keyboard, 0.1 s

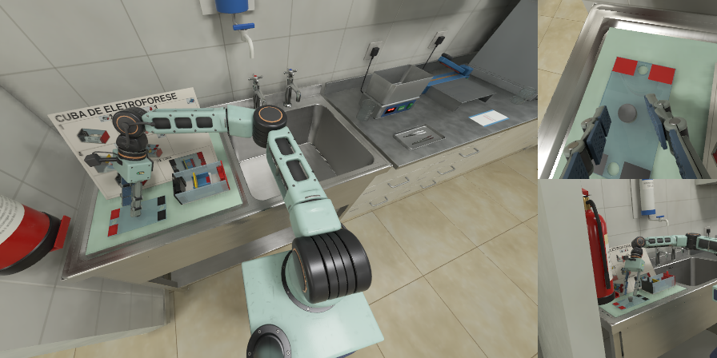R -448 523 272, -36 83 -42, -77 0 64, 48. Base. Camera 582, 0 81 58, 100 0 0

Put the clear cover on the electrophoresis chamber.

> a1 f7 s2
